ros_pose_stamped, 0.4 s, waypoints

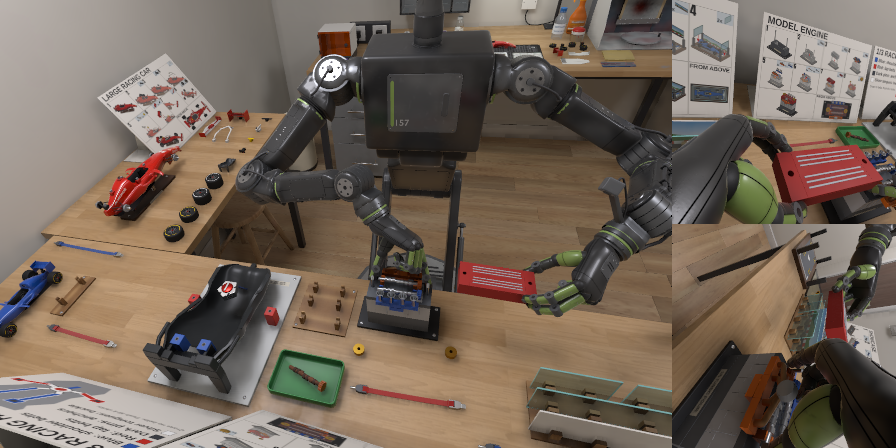R 445 -12 120, 55 0 -84, 3 100 2, 71, tips 15 -12 123, 15 104 124, 6 43 74, -10 40 66, -21 39 59. L 473 221 174, -4 -81 -59, -100 5 1, 50, tips 15 -14 124, 24 -79 125, 6 -79 125, -10 -43 56, -22 -42 51. Base. Camera 950 29 751, -70 -23 -68, -22 97 -10
right_pose: {position: {x: 0.4451, y: -0.0117, z: 0.1203}, orientation: {x: 0.016, y: 0.958, z: 0.006, w: 0.287}}
right_gripper: {position: 0.0707}
right_thumb: {thumb_x: 0.0151, thumb_y: -0.0121, thumb_z: 0.1230}
right_index: {index_x: 0.0153, index_y: 0.1040, index_z: 0.1243}
right_middle: {middle_x: 0.0064, middle_y: 0.0433, middle_z: 0.0739}
right_ring: {ring_x: -0.0098, ring_y: 0.0402, ring_z: 0.0658}
right_little: {little_x: -0.0211, little_y: 0.0390, little_z: 0.0594}
left_pose: {position: {x: 0.4726, y: 0.2207, z: 0.1739}, orientation: {x: 0.616, y: -0.645, z: 0.310, w: 0.329}}
left_gripper: {position: 0.0497}
left_thumb: {thumb_x: 0.0146, thumb_y: -0.0141, thumb_z: 0.1243}
left_index: {index_x: 0.0241, index_y: -0.0788, index_z: 0.1253}
left_middle: {middle_x: 0.0065, middle_y: -0.0789, middle_z: 0.1251}
left_ring: {ring_x: -0.0103, ring_y: -0.0429, ring_z: 0.0557}
left_little: {little_x: -0.0222, little_y: -0.0422, little_z: 0.0508}
base: {forward: 0.0000, left: 0.0000, turn_left: 0.000}

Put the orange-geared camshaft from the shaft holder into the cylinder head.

right_pose: {position: {x: 0.4452, y: -0.0120, z: 0.1643}, orientation: {x: 0.016, y: 0.958, z: 0.006, w: 0.287}}
right_gripper: {position: 0.0710}
right_thumb: {thumb_x: 0.0156, thumb_y: -0.0124, thumb_z: 0.1225}
right_index: {index_x: 0.0153, index_y: 0.1058, index_z: 0.1236}
right_middle: {middle_x: 0.0065, middle_y: 0.0432, middle_z: 0.0740}
right_ring: {ring_x: -0.0099, ring_y: 0.0401, ring_z: 0.0658}
right_little: {little_x: -0.0208, little_y: 0.0389, little_z: 0.0593}
left_pose: {position: {x: 0.4725, y: 0.2206, z: 0.1742}, orientation: {x: 0.616, y: -0.645, z: 0.310, w: 0.329}}
left_gripper: {position: 0.0352}
left_thumb: {thumb_x: 0.0178, thumb_y: -0.0501, thumb_z: 0.1144}
left_index: {index_x: 0.0218, index_y: -0.0592, index_z: 0.1213}
left_middle: {middle_x: 0.0052, middle_y: -0.0609, middle_z: 0.1209}
left_ring: {ring_x: -0.0106, ring_y: -0.0423, ring_z: 0.0560}
left_little: {little_x: -0.0218, little_y: -0.0423, little_z: 0.0509}
base: {forward: -0.0002, left: 0.0001, turn_left: 0.000}
